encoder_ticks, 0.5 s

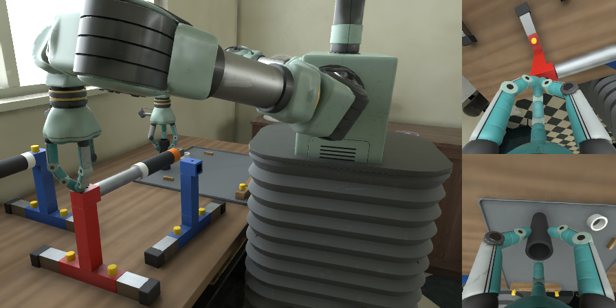R joints 98 32 -117 65 -99 87 -52, 615 -285 897, 0 1 -100, -57 -82 0, 32, tips 0 -23 146, 20 13 146, -22 12 146. L joints 117 55 -114 102 -108 102 -77, 482 331 1016, 1 0 -100, 4 -100 0, 0, tips 0 5 145, 6 -3 145, -3 -4 145. Torso joints 352. Base. Camera 50 830 1280, 25 -91 -32, -96 -27 2
3164,2414,722,2786,922,3033,1457,32,0,-23,146,20,13,146,-22,12,146,3377,2673,747,3203,823,3210,1177,0,0,5,145,6,-3,145,-3,-4,145,352,0,0,2048

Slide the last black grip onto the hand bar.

3113,2664,911,3073,1104,2887,1510,17,0,-2,136,-5,-3,130,4,-1,131,3366,2675,744,3203,821,3202,1179,49,0,-25,122,-30,17,109,32,19,107,351,0,0,2048
